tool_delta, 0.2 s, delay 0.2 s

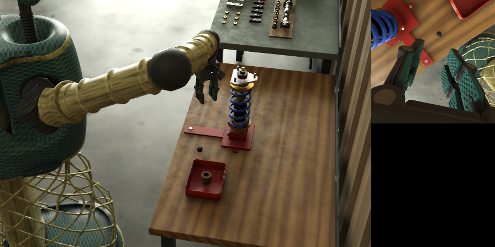R 73 1223 1688, 0 100 0, -91 0 -41, 40. Base. Camera 1490, 0 63 78, 100 0 0

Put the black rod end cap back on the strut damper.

R501519602499500486500 B500500500
